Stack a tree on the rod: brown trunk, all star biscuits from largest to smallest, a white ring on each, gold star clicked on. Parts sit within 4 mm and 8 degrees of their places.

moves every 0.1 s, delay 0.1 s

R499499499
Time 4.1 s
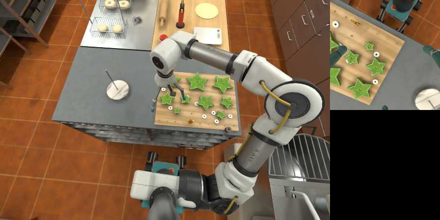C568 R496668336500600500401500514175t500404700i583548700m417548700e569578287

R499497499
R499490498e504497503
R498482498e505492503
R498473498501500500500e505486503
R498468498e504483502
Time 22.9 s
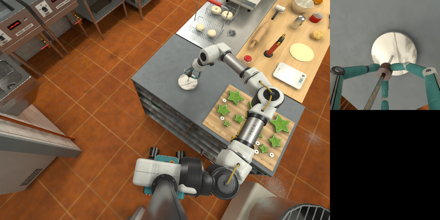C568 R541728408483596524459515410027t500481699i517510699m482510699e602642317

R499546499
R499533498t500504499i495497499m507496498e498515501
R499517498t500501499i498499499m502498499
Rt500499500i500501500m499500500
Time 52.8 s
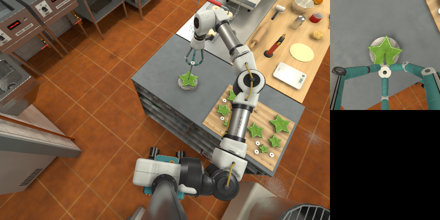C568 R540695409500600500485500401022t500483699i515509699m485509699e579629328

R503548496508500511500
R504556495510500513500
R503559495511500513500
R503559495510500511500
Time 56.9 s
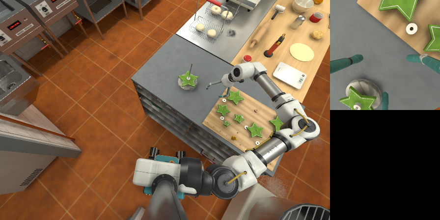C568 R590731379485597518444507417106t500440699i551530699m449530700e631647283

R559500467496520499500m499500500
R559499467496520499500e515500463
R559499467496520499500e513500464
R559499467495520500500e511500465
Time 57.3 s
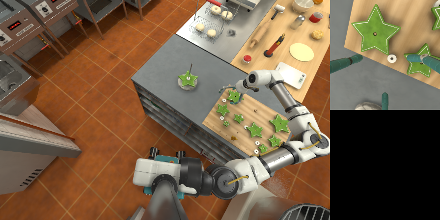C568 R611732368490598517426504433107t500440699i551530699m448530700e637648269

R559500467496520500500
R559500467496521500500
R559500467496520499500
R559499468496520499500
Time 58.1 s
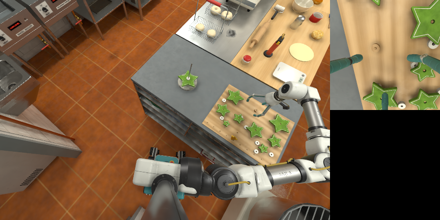C568 R650733347496599511404499473107t500440699i551530699m448530700e640650251

R559499467496521499500
R559499468496520499500
R559499467496520499500
R559499467496520499500
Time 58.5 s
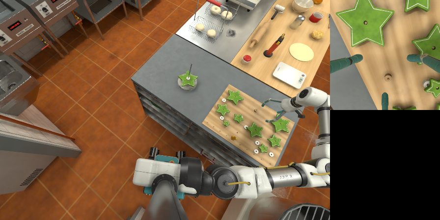C568 R674733334498600506400498500107t500440699i551530699m448530700e640651247

R559500467496520499500
R558501468496520499500
R555504470496519499500
R543512476497515499500e497503528
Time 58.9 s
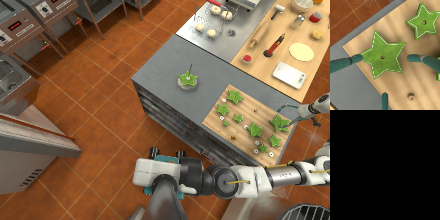C568 R695734323499600502403499524107t500440699i551530699m448530700e640651251

R529519483498510499500
R515515490499506499500
R505508495
hold
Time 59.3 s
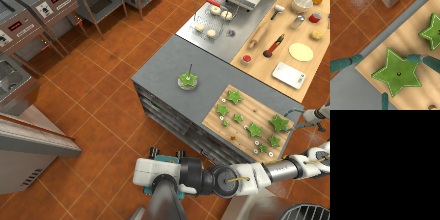C568 R703741319499600500406499533107t500440699i551530699m448530700e639653256

R497498499500500499500
hold
hold
R497503498
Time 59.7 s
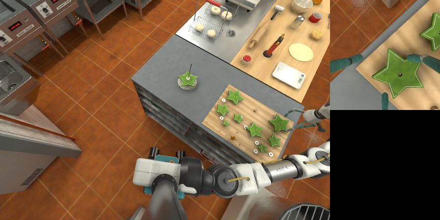C568 R703741319500600500406500534107t500440699i551530699m448530700e639653256

R496508498
R496512499
R496512499
R496512499
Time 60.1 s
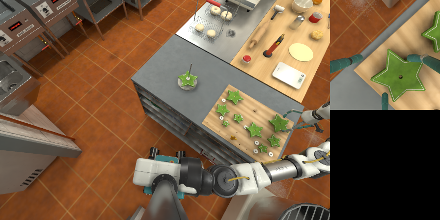C568 R703745319500600500406500533107t500440699i551530699m448530700e639654257

R497512499t500503500i498498500m502499500
R496508499t500506500i496497500m504497500
R495503500i496497500
R494499500t500501500i499500500m501500500
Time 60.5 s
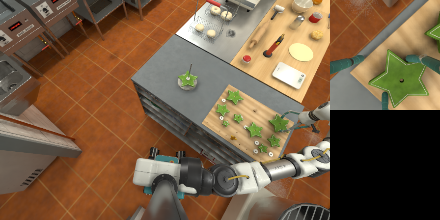C568 R703749319500600500406500533099t500445699i549528699m451528699e639656257

R494498499t500505500i493496500m507497500
Rt500510499i487493499m512493499
R496498499500499500500t500513499i484491499m516491499
Rt500496500i501503500m499502500
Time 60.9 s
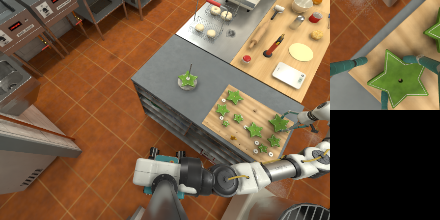C568 R702749320500600500406500533085t500454699i544523699m455523699e639656257

Rt500501501i499503500m501503500
Rt500505501
Rt500505500i499501500m501501500
Rt500505500
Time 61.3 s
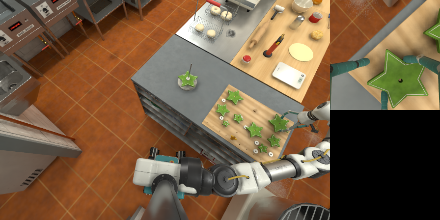C568 R702749320500600500405500533084t500458699i545524699m455524699e639656257

Rt500505500
hold
Rt500505500
Rt500505500
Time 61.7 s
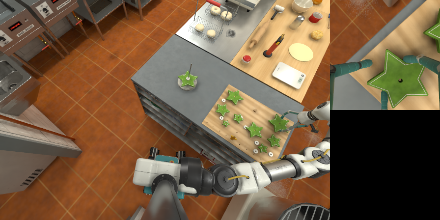C568 R702749320500600500405500533080t500464700i545524699m455524699e639656257

Rt500505500
Rt500505500
Rt500505500
Rt500505500
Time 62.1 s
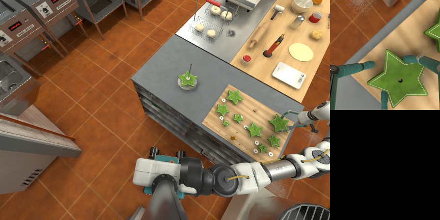C568 R701749320500600500405500533075t500471700i545524699m455524699e639656257

Rt500505500
Rt500505500
Rt500505500
Rt500505500
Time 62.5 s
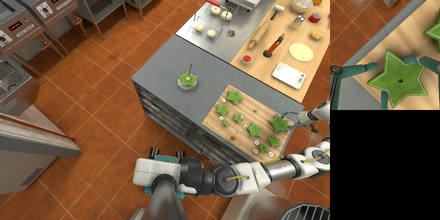C568 R701749320500600500405500533071t500478699i545524699m455524699e639656257

Rt500505500
Rt500505500
Rt500505500
Rt500505500
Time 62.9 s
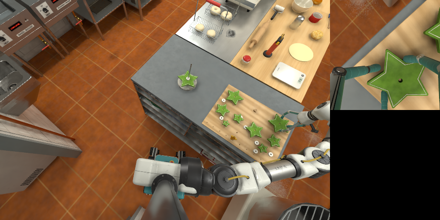C568 R701749320500600500405500533066t500485699i545524699m455524699e639656257

Rt500505500
Rt500505500
Rt500505500
Rt500505500
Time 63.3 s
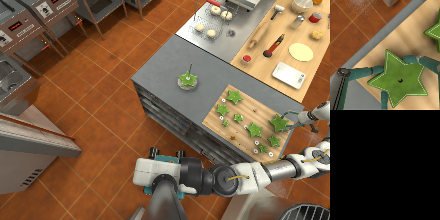C568 R701749320500600500405500533062t500492700i545524699m455525699e639656257

Rt500502499i495499500m504499500
Rt500505497i489496499m511496499
Rt500509496i484493499m516492499
Rt500510496i484493498m516493498
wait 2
R495484500
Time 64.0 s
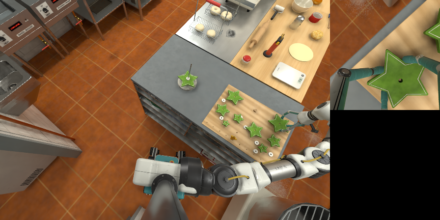C568 R701749320500600500405500533058t500493699i544523699m457523699e639656257

R490472503
R474465512500497500500
R458468521500495500500
R447471529500493500500
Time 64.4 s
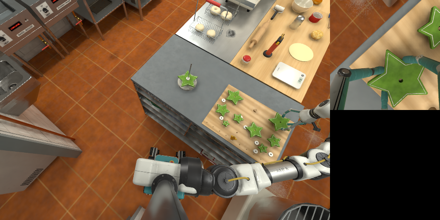C568 R697741322500600500405500531058t500493698i544523699m457524699e639652253

R443473532500492500500
R442473532500492500500
R442473532500492500500
R442474532500492501500
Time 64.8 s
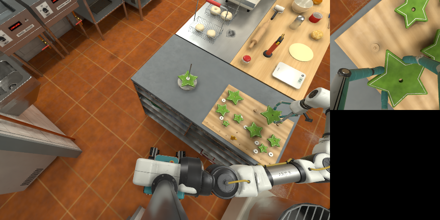C568 R680733332501600500403501523058t500493698i544524699m457524699e640650251

R442474533500492501500
R442474532500492501500
R442474533500492501500
R442474532500492501500t500507498
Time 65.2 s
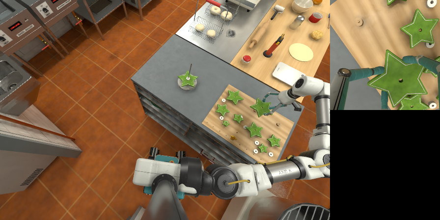C568 R661725344501600500401501514058t500493698i544524699m457524699e639648256

R442474533500492500500
R442474532500492500500e490482531
R443474532500492500500e489480532
R443473532500492501500e487481534
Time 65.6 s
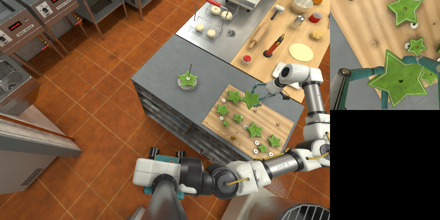C568 R641716356501600500400501504058t500493699i544523699m457524699e637645266

R443474532500492501500e485485537
R443474532500492501500
R443474532500492500500
R442474532500492500500
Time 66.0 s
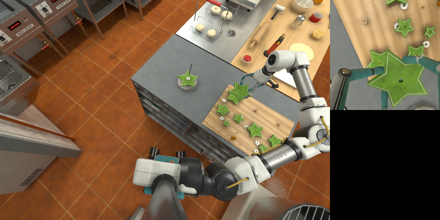C568 R620706368500600500400500493058t500493699i544523699m457524699e630636281

R442475532501492500500
R442475532501492501500
R442475532501492501500
R442475533500493500500
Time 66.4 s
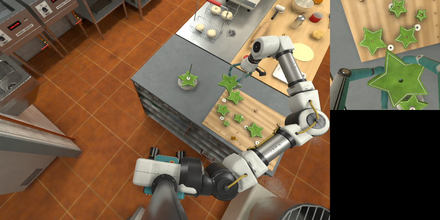C568 R600698380500600500401500484058t500493699i544523699m457524699e622632295

R442477533500493500500
R441481533500494500500e459487540
R440487533501495500500e457490539
R440492534
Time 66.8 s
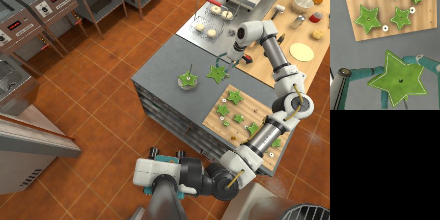C568 R583691390500600500403500476058t500493699i544523699m457524699e612629306

R439495535
R439499535
R441501533
R451507526
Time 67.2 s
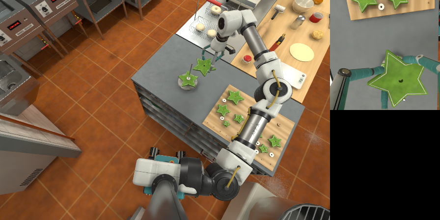C568 R560689404500600500403500474058t500493699i544523699m457524699e590627322

R464511519
R480511510
hold
hold
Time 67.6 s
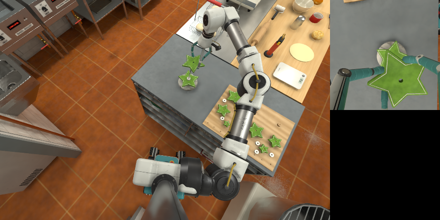C569 R550693411500600500403500474058t500493699i544523699m457524699e582629327

hold
hold
hold
R499500499499500501500
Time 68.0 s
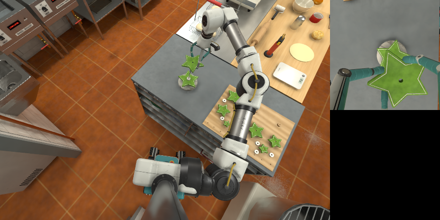C568 R549693411500600501403500474058t500493699i544523699m457524699e582629327

R500501499499500502500
R500502499498500503500
R500503499
R500505499499500502500
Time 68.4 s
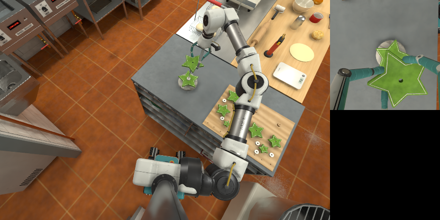C568 R550694411497600499403497474058t500493699i544523699m457524699e581631327

R499506499
R499505499
Rt500506498i485492498m515493498
hold
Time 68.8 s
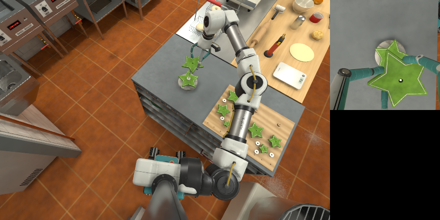C568 R550697411496600499403496474058t500493699i544523699m457524699e582632327

hold
R499511498
R499524498
R499540498499500501500
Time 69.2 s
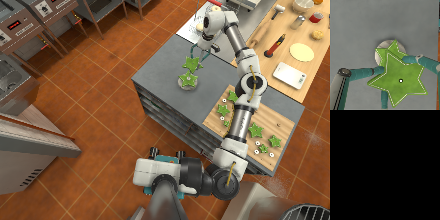C568 R550699411496600499403496474058t500493699i544523699m457524699e582633327

R500550499499500502500
R499556499
R499558499500500502500
R499557498
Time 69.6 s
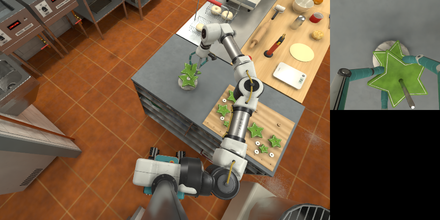C568 R550719411494600498404494474058t500493699i544523699m457524699e584644328

R499554498
R499543498
R499531498t500505499i488495499m511495499
R499516499t500502500i496498500m504498500
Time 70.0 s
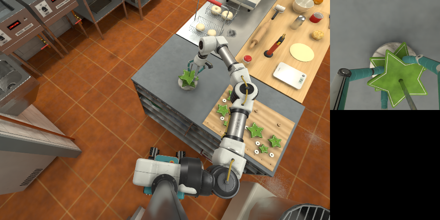C569 R550735411493600498404493474058t500493699i544523699m457523699e584652328

Rt500499500i501500500m500501500
Ri501500500m499501500
Rt500498500i501501500m499501500
Rt500497500i501501500m498501500
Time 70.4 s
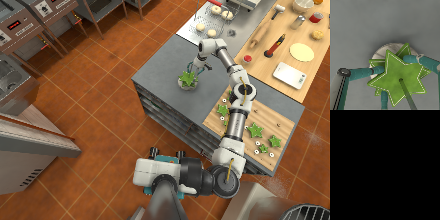C568 R550737411493600498404493474062t500491699i546524699m455525699e584653328

Rt500492500i504503500m496503500
Rt500482500i508506500m492506500
R499499498t500473500i512508500m488508500
Rt500468500i513509500m487508500
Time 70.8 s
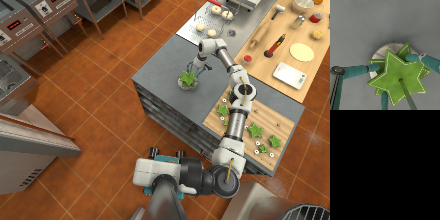C568 R550737411493600498404493474091t500470699i554530699m446531700e584653328

Rt500471500i514509500m486508500
Rt500481500i510507500m490506500
Ri504503500m496503500
Ri499500500m501500500
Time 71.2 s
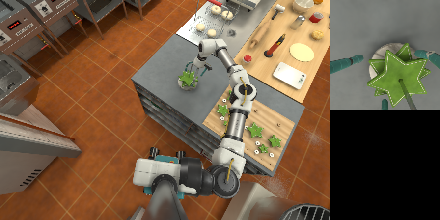C568 R550737411493600498404493474131t500440699i567539700m433539700e584653328

Rt500499500i497498500m503499500
Ri497498500m503498500
Ri497498500m503498500
Ri496498500m504498500
Ri496498500m504498500
R500495499i496498500m504498500
R503488499i496498500m504498500
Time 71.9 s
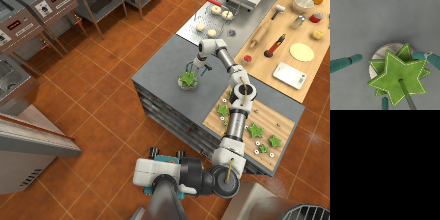C568 R550737411493600498404493474122t500439699i561536699m439536700e584653328

R512481495i496498500m504498500
R527481483i496498500m504498500
R542485471i496498500m504498500
R551490461500498500500i496497500m504497500
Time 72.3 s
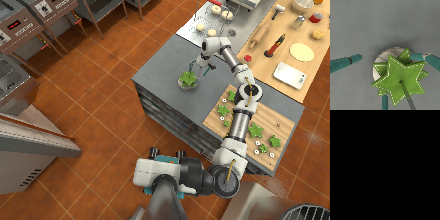C569 R558732406494600498404493474114t500439699i556533699m444533700e594650323

R553493456500496500500t500505500
R549496452500492500500t500510500i493496500m506496500e552493460
R544498448500488500500t500512500i490494500m510494500
R541500446500485500500t500512500i489494500m510494500
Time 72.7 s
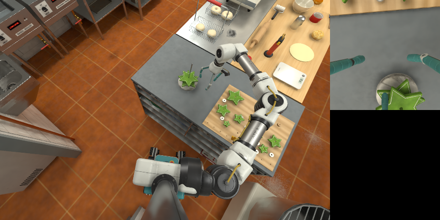C568 R575731391494600499406494466095t500449699i548528699m452528699e612647309

R540500445500483499500t500512500i489494500m510494500
R541501444500483499500t500512500i490494500m511494500
R540501444500483499500t500512500i490494500m511494500
R541501444500483499500t500512500i490494500m511494500
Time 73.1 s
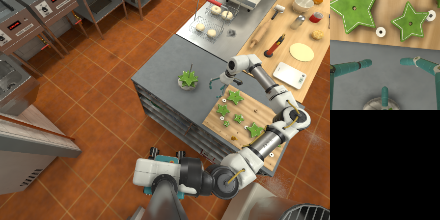C568 R590731372495600499415495448063t500466699i534520699m466520700e627647291

R540501445500483499500t500505500i490494500m510494500
R540501445499483499500t500505500i490494500m510494500
R540501445499484500500t500504499i497498499m503498499
R540501444500484500500t500501500i499500500m501500500
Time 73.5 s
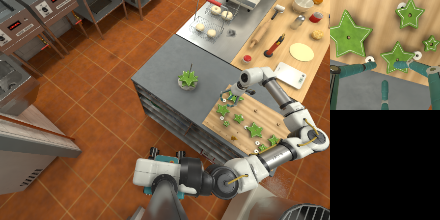C568 R604732353496600498427496432039t500475699i523513699m477513699e636648271

R541501444500483499500t500501500i498499500m502499500
R540501444500483499500t500505499i492495498m508495498
R540501445500483499500t500501500i498499500m502499500
R540501445500483499500
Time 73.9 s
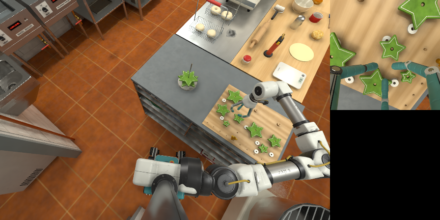C568 R619733335497600498442497418030t500478699i518510698m482510698e640650249

R540501444500483499500
R540501444500483499500
R540501444500484500500
R540501444500484499500e490509442
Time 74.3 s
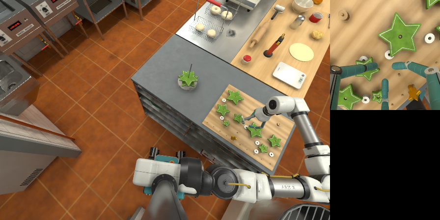C568 R631734318498600498458498409035t500476699i520512699m480512699e640652233

R541501444501483499500e487511443
R541501445501483499500e486510448
R540501445500483499500e484508451
R540502445500483499500e483506455
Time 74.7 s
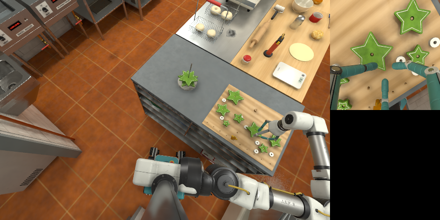C568 R648734297499600499479499402035t500476699i520512699m479512699e635655209

R540502445500483499500e482507458
R540503445500484499500e482505462
R536508450500485499500e484504469
R527516462500489499500e489503480
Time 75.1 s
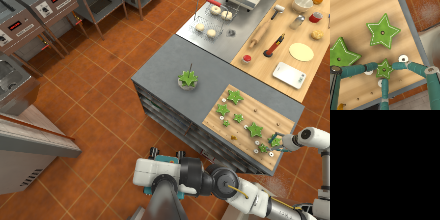C568 R662736279500600500498500400035t500476699i520512699m479512699e629657196

R517520476500492500500e494504490
R508515488
hold
R499501499500500499500
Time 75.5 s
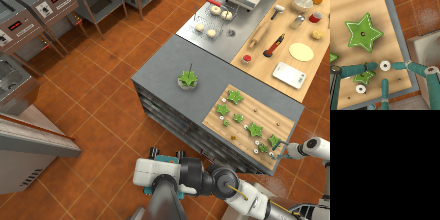C568 R666742273499600500505500400035t500476699i520512699m479512699e627658193

hold
hold
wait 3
R499498501
hold
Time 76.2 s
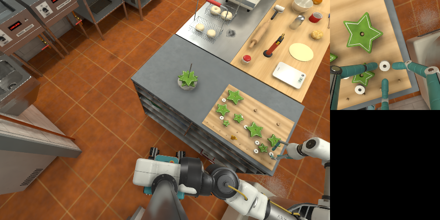C568 R666742273500600500505500400035t500476699i520512699m479512699e627658192

hold
hold
R498504500
R498509500
R499513500
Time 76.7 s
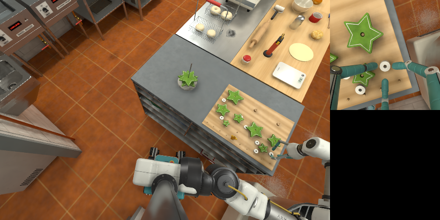C568 R667742273500600500505500400035t500476699i520512699m479512699e627658193

R499514500
R499514500
R498513500
R498509500
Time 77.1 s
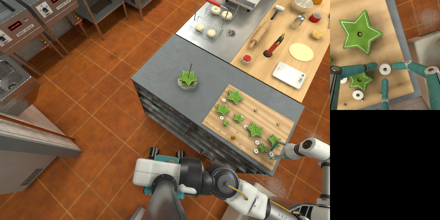C568 R666748273500600500505500400035t500476699i520512699m479512699e627658194

hold
hold
Rt500502500i498499500m502499500
Rt500504500i496498500m504498500
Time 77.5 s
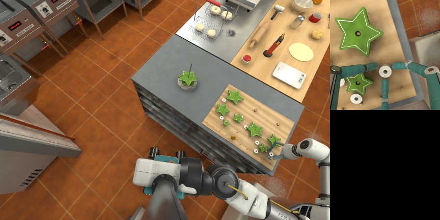C568 R666750273500600500505500400035t500476699i520512699m480512699e627658194

Rt500504500m504498500
Rt500504500i497498500m504498500
Rt500504500i497498500m504498500
Rt500504500i497498500m504498500
